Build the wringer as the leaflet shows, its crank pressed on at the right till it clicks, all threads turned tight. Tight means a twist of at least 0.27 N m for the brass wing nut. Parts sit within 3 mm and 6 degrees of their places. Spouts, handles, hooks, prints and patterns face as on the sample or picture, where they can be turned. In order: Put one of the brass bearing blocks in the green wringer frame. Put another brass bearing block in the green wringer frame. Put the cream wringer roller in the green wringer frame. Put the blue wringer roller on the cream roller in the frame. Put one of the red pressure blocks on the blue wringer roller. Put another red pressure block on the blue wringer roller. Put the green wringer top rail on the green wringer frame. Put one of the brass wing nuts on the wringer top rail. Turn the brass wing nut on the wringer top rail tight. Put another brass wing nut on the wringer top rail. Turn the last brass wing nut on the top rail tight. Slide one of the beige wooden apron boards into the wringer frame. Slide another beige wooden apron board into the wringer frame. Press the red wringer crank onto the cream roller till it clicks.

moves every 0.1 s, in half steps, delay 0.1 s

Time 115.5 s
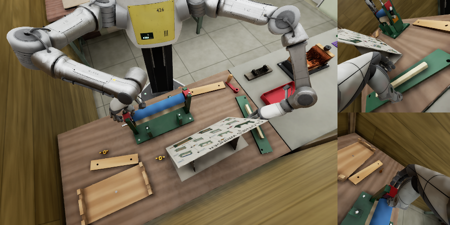C564 R444668325504600502405505470038t514524634i526578636m507579636r489544568e389589351 L614705334500600500598500519077t511495634i525403635m507402635r489402632e617615408

hold
R497486503e506474506
R497470503e511452513
R499448503e506448517
R499438503e499458517
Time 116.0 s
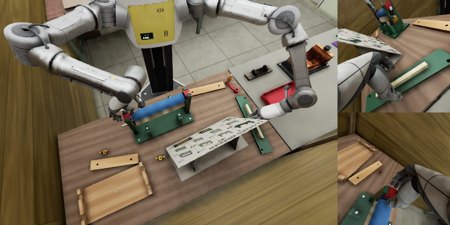C564 R444665325504600502405505470038t514524634i526578636m507579636r489543571e390584352 L614705334500600500598500519077t511495634i525403635m507402635r489402632e617615408

R498442501e501458516
R496460501e508456516
R498480501e509470510
R499494503
hold
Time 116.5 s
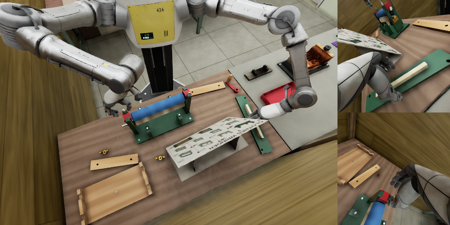C564 R444653325504600502405505470038t514524634i526578636m507579636r489543571e390574356 L614705335500600500598500519077t511495634i525403635m507402635r489402632e617615408

hold
L495498504493510498500t500498500i500501500m500502500r500501500
L494498506486518496500t501495500i500505500m500505500r500505500
L492498509481526494500t501495500
L490498509477530495500t501495500i500505500m500505500r500505500
